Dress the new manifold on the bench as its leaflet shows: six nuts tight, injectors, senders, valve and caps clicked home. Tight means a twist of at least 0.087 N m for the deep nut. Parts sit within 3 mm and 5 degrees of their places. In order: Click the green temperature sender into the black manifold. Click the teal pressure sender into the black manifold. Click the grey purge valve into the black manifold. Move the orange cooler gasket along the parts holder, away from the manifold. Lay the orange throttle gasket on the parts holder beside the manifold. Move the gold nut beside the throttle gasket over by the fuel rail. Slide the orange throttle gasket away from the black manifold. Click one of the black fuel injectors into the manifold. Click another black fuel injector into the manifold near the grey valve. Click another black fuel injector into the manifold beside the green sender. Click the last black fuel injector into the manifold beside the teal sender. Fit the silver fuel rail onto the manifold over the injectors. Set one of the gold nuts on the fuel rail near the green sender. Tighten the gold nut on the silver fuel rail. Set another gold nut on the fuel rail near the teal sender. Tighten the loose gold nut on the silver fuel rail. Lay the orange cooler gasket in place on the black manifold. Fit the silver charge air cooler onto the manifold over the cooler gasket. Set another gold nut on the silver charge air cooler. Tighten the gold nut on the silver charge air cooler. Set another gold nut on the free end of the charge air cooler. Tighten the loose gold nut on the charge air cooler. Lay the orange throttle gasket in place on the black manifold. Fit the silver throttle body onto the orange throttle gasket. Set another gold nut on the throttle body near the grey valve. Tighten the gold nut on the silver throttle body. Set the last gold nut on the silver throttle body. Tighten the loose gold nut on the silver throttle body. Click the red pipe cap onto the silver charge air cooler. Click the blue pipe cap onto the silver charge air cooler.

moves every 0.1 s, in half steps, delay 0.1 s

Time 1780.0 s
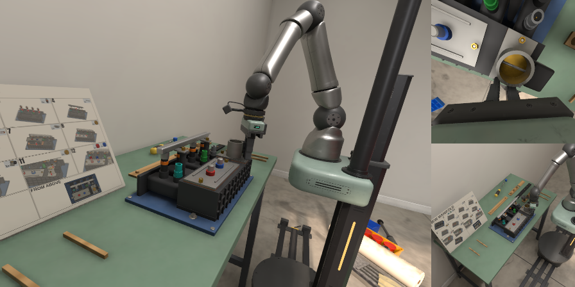C515 R533558418500600500486500599009e576433462

hold
R500502500500508500500
R500502500500544500500
R500502498500582500500
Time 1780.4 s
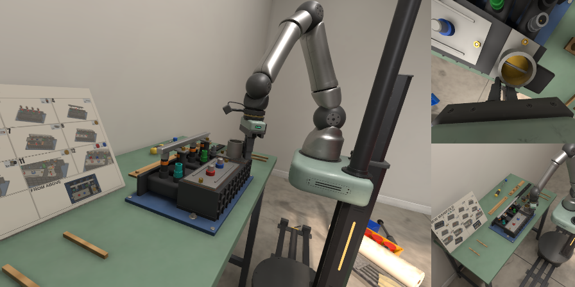C515 R533558418500600500489500599009e576433463

R500502498500598500500
R500502498500602500500
R499502498500602500500
R499502498500594500510
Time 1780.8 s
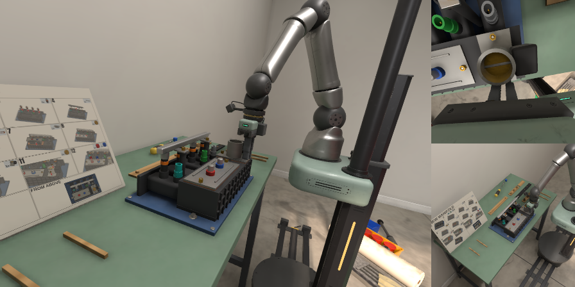C515 R533558417500600500558500581009e579432458

R500502500500560500506
R500500500
hold
hold
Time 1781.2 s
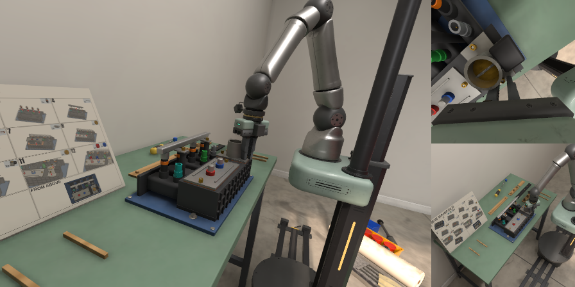C515 R533558417500600500583500556015e580432455

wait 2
R500498500500458500500
R501498502500416500500e492504525
R501498504500400500500
R499500504500398500500
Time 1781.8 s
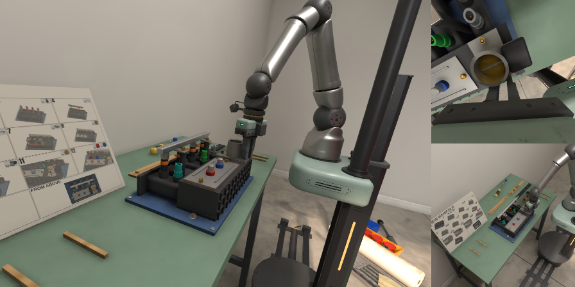C515 R533558417500600500562500579015e579432457

R500500500500400500500
R501500502500406498485
R501500502500442500500
R500500500500480500500
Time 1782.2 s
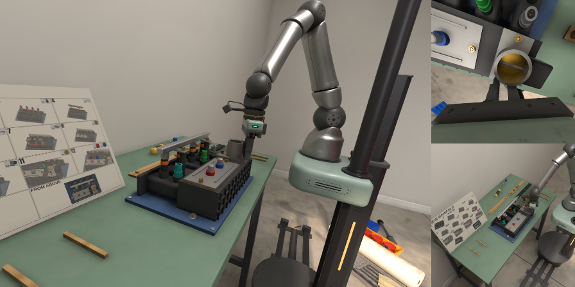C515 R533557418500600500492500600015e577433462

hold
R500500500500508500500
R498500500500544500500
R499500498500580500500
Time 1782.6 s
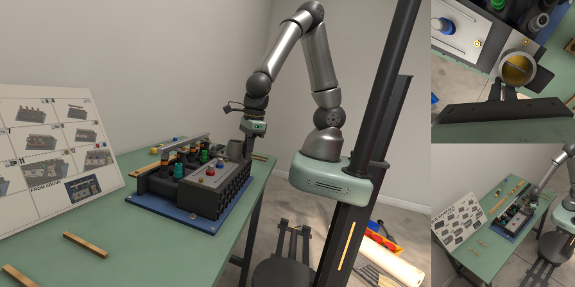C515 R533557418500600500485500599009e577433463

R499500498500598500500
R499500498500602500500
R498502500500600500500
R498502500500594500510
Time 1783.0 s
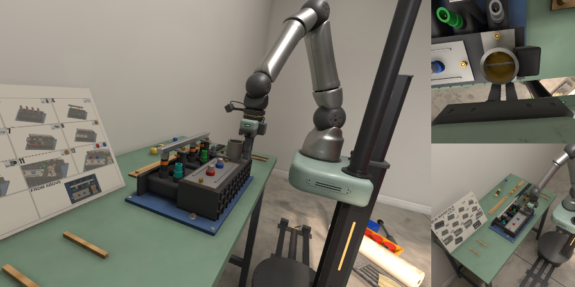C515 R533557417500600500550500586009e579432458

R498500500500558500506
R500500502500520500500
R500500500
R500500500500492500500
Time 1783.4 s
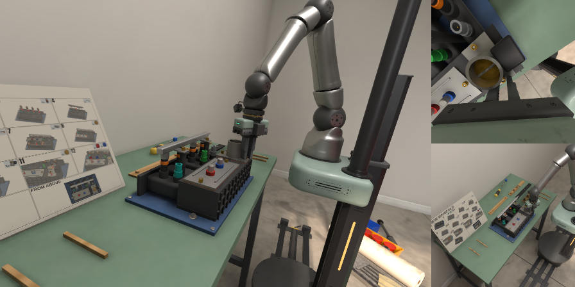C515 R532557417500600500583500556015e580432455

R500500500500456500500e493502513
R501500502500420500500
R501502502500402500500
R501502502500398500500
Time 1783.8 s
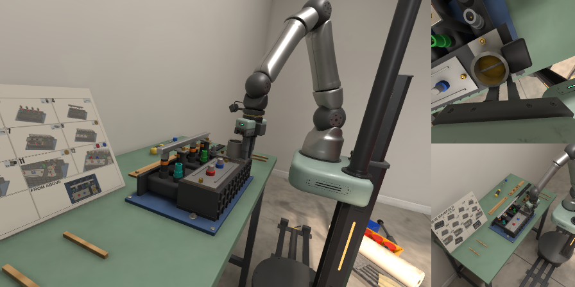C515 R533557417500600500562500579015e579432457

R501500502500400500500
R501500502500406500485e486506525
R500500502500442500500
R498500501500480500500
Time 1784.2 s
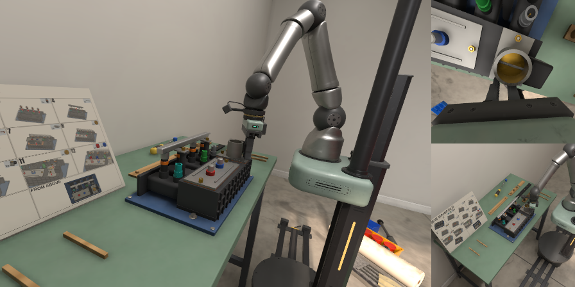C515 R533558418500600500492500600013e577433462

hold
R498500500500508500500
R498500500500544500500
R499500498500582502500
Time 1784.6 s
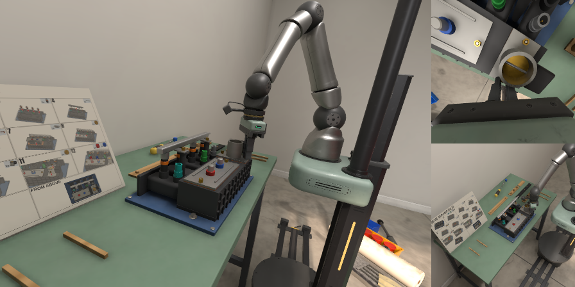C515 R533558418500600500484500599009e576434463

R499500498500600502500
R499500498500604500500
R498500500500602500500
R498500500500594500510
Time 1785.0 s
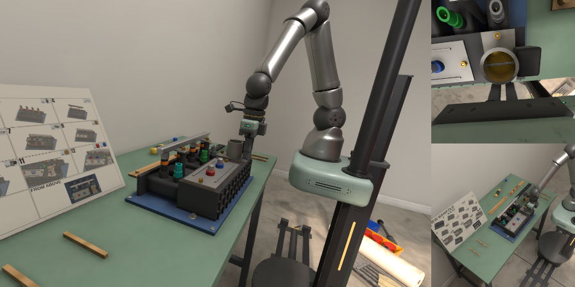C515 R533558417500600500550500586009e579432458

R498500500500558500506
R498500500500520500500
hold
R500500500500492500500
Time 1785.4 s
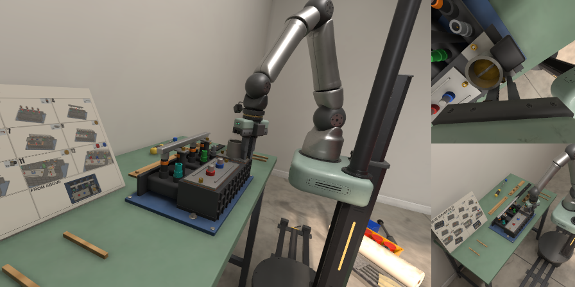C515 R532558417500600500583500556015e580432455

R502500500500456500500
R501500502500418500500e491502521
R501500502500402500500
R501500502500400500500
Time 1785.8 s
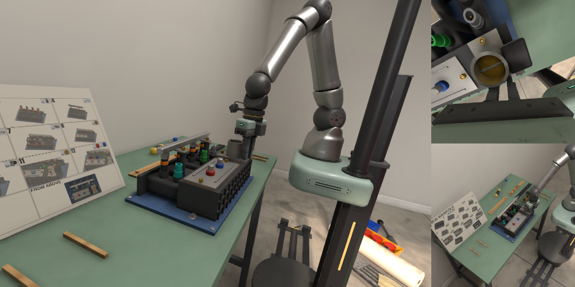C515 R533558417500600500561500579015e579432457

R501500502500400500500
R501500502500406500485e486506525
R500500502500442500500
R500500502500480500500
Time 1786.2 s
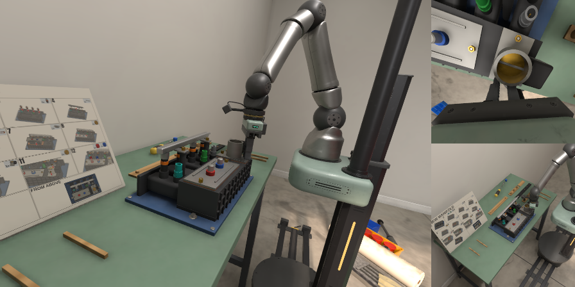C515 R533558418500600500492500600010e577433462

hold
R500500500500508500500
R498500500500544500500
R499500498500582500500
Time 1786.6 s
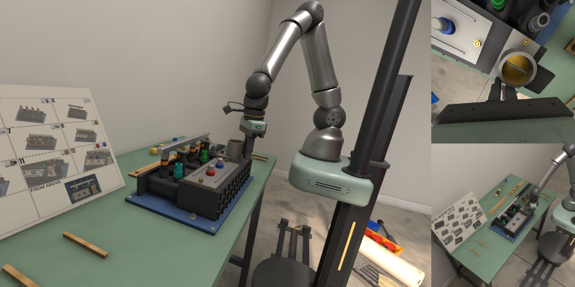C515 R533558418500600500485500599009e576433463

R499500498500598500500
R499500498502602500500
R498500500502602500500
R498500500500594500510
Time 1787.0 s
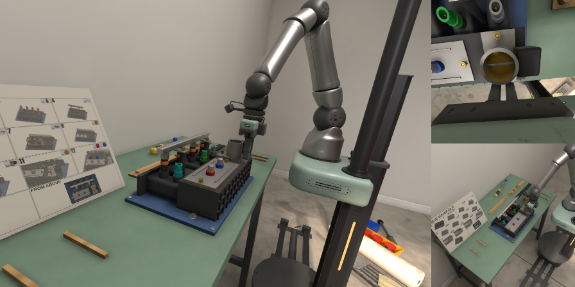C515 R533558417500600500550500586009e579432458

R498500500500558500506
hold
R500500500
R500500500500492500500
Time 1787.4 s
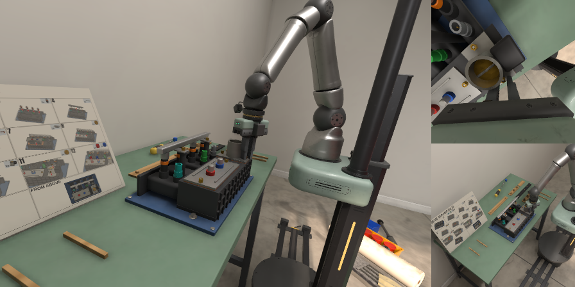C515 R532558417500600500583500556015e580432455

R502500500500458500500
R501500502500420500500e491504521
R501500504500402500500
R501500502500398500500
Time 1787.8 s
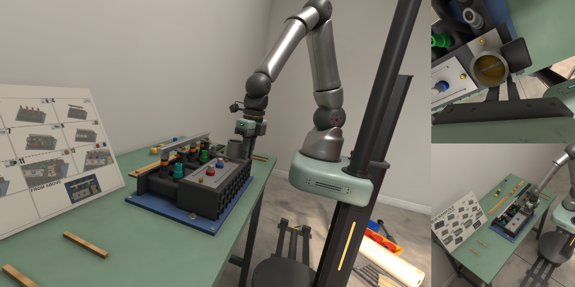C515 R533558417500600500562500578015e579432457

R502500500500398500500
R500502502500406500485
R500500502500442500500
hold
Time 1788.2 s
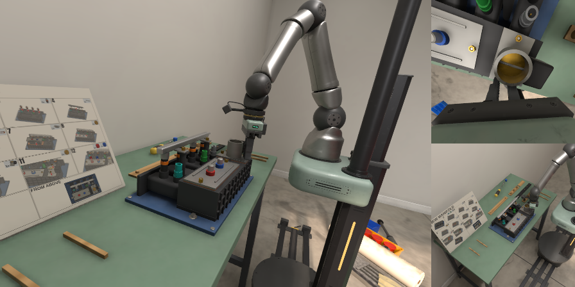C515 R533558418500600500491500600010e577433462

R500500500
R500500500500508500500
R500500500500542500500e503498495
R500500498500580500500
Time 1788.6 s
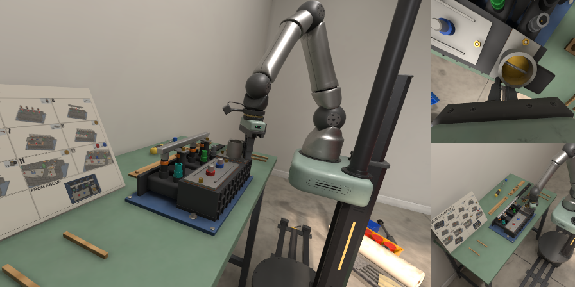C515 R533558418500600500485500599009e577433462

R500500498500598500500
R500500498500602500500
R499500498500600500500
R498500500500594500510
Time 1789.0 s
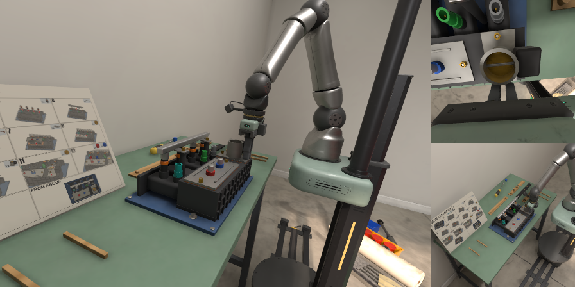C515 R533558417500600500550500586009e579432458

R500500500500558500506
R500500500500520500500
hold
R500500500500492500500
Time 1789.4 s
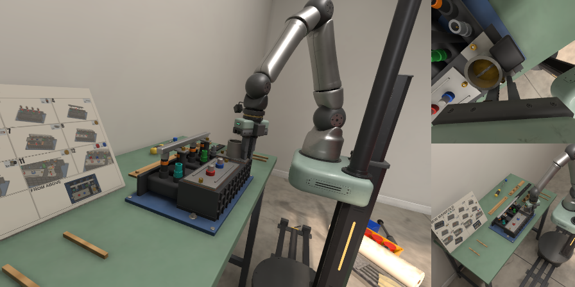C515 R533558417500600500583500555015e580432455

R500500500500456500500
R502500500500418500500e489502520
R501500502500402500500
R501500502500400500500
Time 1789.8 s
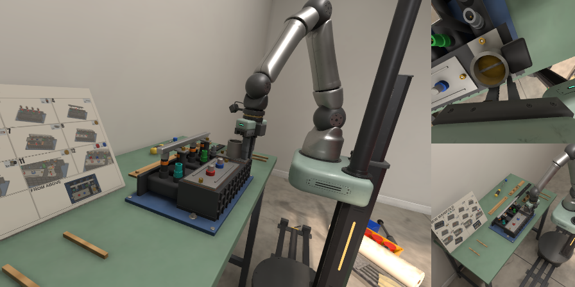C515 R533558417500600500561500579015e579432457

R501500502500400500500
R500500502500406500485
R500500502500442500500
R500500500500480500500
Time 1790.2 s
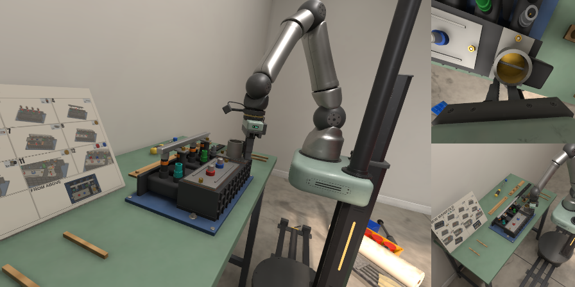C515 R533558418500600500492500600010e577433462

hold
hold
hold
R500500500500544500500
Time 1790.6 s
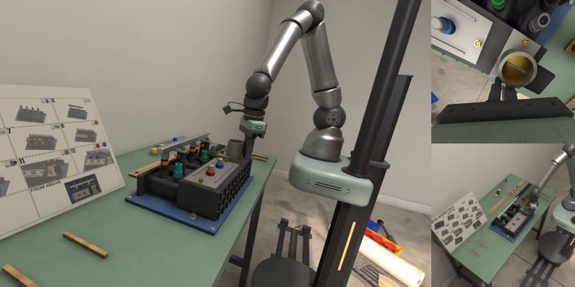C515 R533558418500600500483500598009e576433462

R500500498500586500500
R499500498500600500500
R499500498500600500500e508498483
R499500498500602500500
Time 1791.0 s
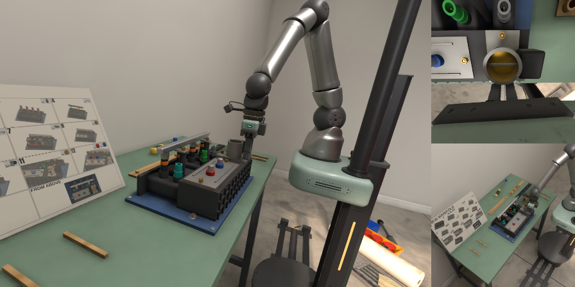C515 R533558417500600500541500591009e578432458

R498500500500594500510
R498500500500558500506
R500500500500520500500
hold
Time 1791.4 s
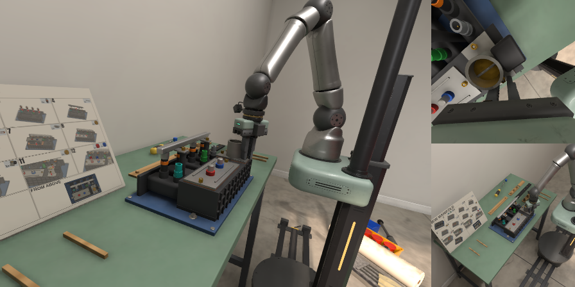C515 R532558417500600500583500556015e580432455

R500500500500492500500
R500500502500458500500
R501500502500420500500
R503500503500402500500
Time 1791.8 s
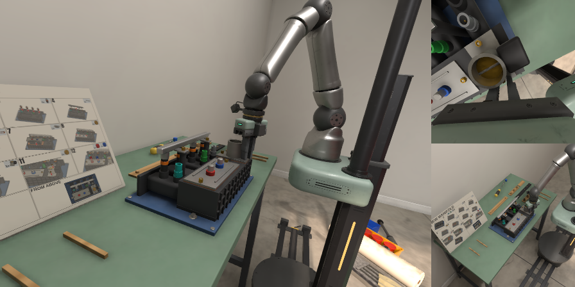C515 R533558417500600500569500572015e580432456

R501502502500398500500
R500502502500398500500e485506527
R500500502500406500485
R500498502500442500500
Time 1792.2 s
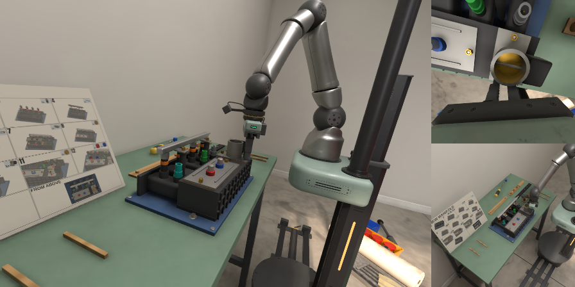C515 R533558418500600500500500600012e577433461

R500500500500480500500
hold
R500500500500508500500
R500500500500544500500
